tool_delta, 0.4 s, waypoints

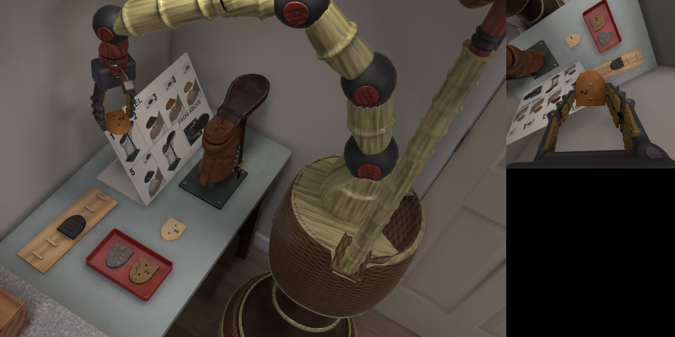R -193 1000 955, -1 100 -1, -82 -2 -57, 64. Camera 1372, 12 76 63, 99 -16 0

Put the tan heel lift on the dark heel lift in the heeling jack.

R533388473501501552491
